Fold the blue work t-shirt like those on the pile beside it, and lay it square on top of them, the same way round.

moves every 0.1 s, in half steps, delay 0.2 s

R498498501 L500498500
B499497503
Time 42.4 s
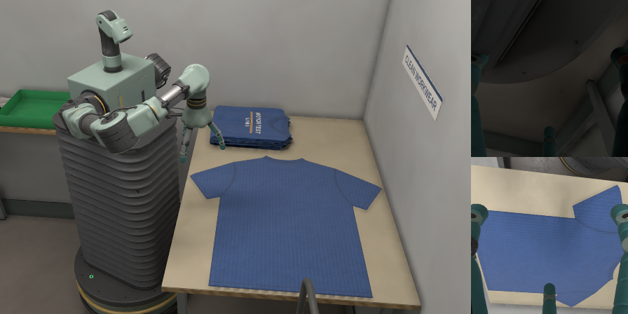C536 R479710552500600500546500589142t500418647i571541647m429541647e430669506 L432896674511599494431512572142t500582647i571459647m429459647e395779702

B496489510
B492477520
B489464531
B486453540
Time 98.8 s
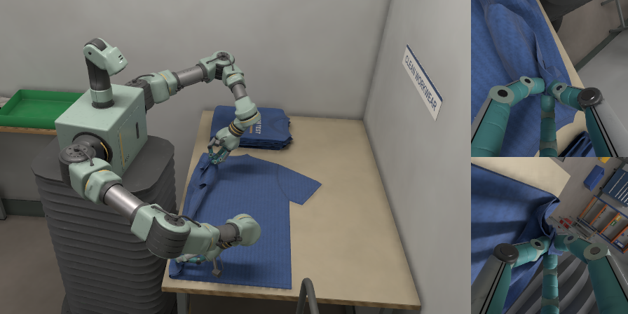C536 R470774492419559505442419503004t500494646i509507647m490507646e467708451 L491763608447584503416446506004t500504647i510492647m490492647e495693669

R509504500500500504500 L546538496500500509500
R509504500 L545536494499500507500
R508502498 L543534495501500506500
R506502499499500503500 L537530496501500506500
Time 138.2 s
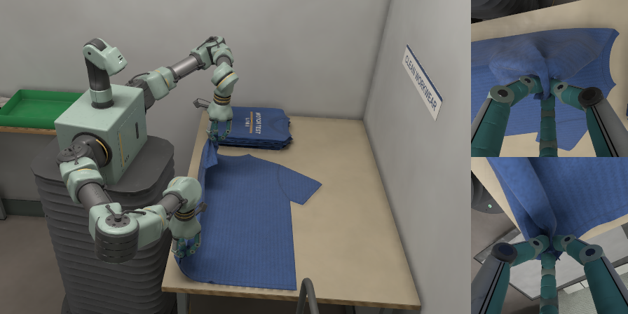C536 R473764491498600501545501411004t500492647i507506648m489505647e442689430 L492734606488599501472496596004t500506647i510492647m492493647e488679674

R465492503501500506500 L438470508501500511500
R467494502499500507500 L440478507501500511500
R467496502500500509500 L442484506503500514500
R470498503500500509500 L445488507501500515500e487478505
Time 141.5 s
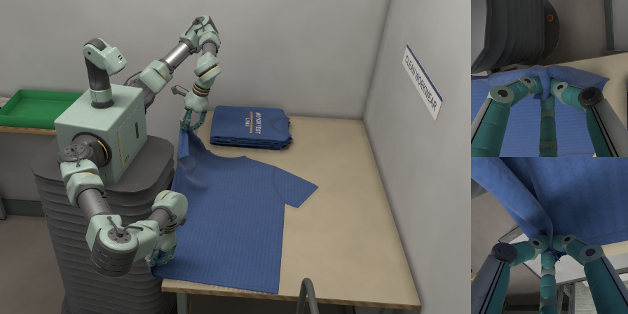C536 R451777491477597501543512410003t500492647i507506648m489504646e440698428 L467727609469595502474489596004t500506647i510492647m492493647e476660676

R497500499
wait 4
Ri468480470m532484474
Rt500516488i478486480m522489483
Rt500490498i504500495m498503497
Rt500475500i525513499m478515500
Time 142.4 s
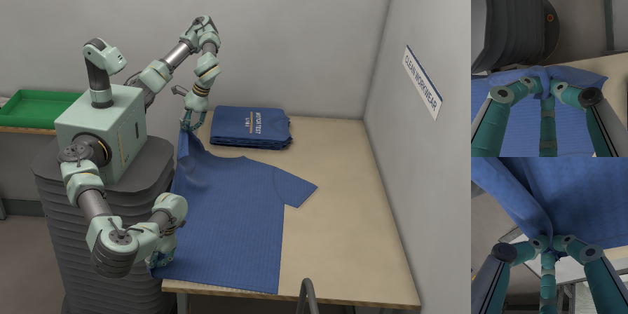C536 R451779491476597501543512410003t500492647i507506648m489504646e440700428 L467727609469595502474489596004t500506647i510492647m492493647e476660676

Rt500469501i530516500m474518501
Rt500473500i526515501m477515501
Rt500488500i511507500m490506500
Rt500498500i503502500
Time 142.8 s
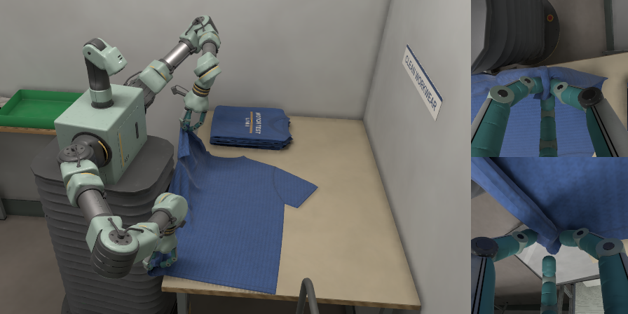C536 R451779491476597501543512410044t500469647i525514646m474515646e440700428 L467727609469595502474489596004t500506647i510492647m492493647e476660676

hold
hold
hold
hold
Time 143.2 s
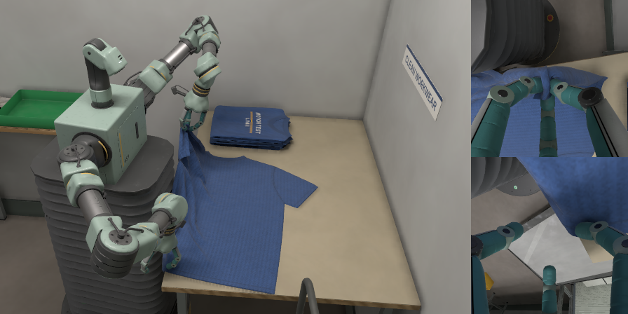C536 R451779491476597501543512410068t500458646i536521646m464521646e440700428 L467727609469595502474489596004t500506647i510492647m492493647e476660676

hold
R497496499
R497494499501500502500
hold
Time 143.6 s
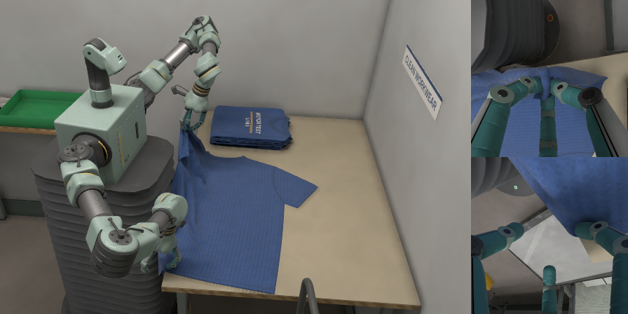C536 R451779491476597501543512410067t500459646i536521646m464521646e440700429 L467727609469595502474489596004t500506647i510492647m492493647e476660676

R497494499
R497494499
R497492499
R498490496501498497500
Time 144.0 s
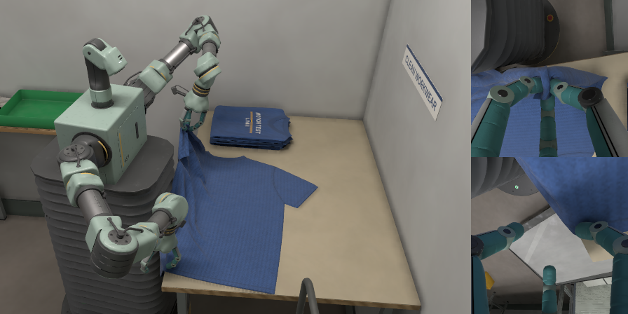C536 R451778491475597502543512410067t500459646i536521646m464521646e440699428 L467727609469595502474489596004t500506647i510492647m492493647e476660676

R498488496
R500484491500500496500
R500480487500500496500
R501474477499500494500
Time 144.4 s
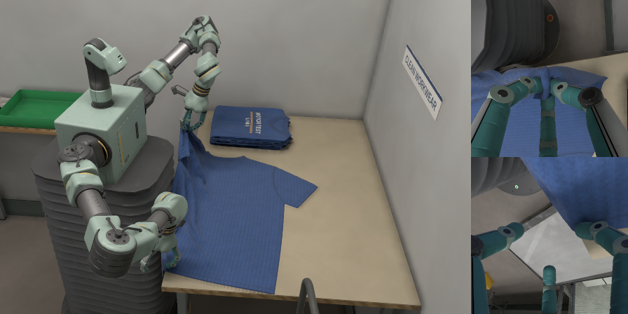C536 R451777491476597502543512411067t500459646i536521646m464521646e439699428 L467727609469595502474489596004t500506647i510492647m492493647e476660676

R500468470499500494500
R501462463500500491500
R502458458
R505456454501500493500
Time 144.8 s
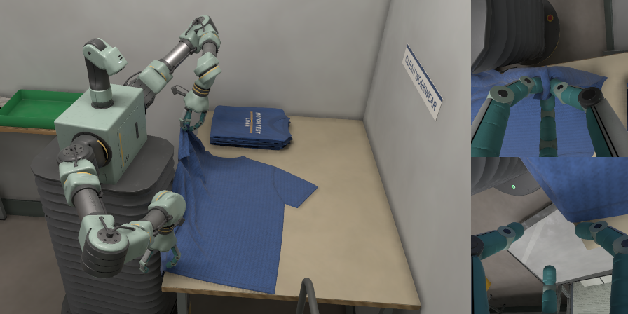C536 R451773488479598502544511411067t500459646i536521646m464521646e435696426 L467727609469595502474489596004t500506647i510492647m492493647e476660676

R505454454499500494500
R504458457499500494500
R504462461
R503470471498500496500
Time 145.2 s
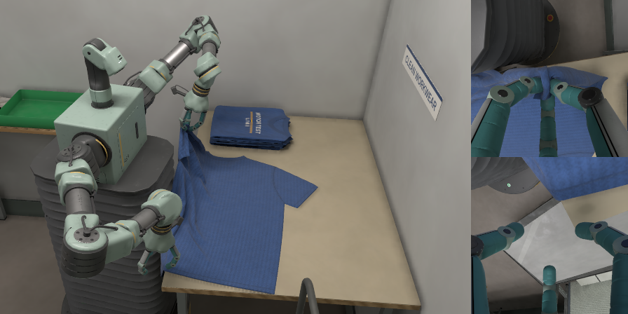C536 R452767480483599502544509411067t500459646i536521646m464521646e425692422 L467727609469595502474489596004t500506647i510492647m492493647e476660676

R502476478
R501484488499500498500
R499490494
hold
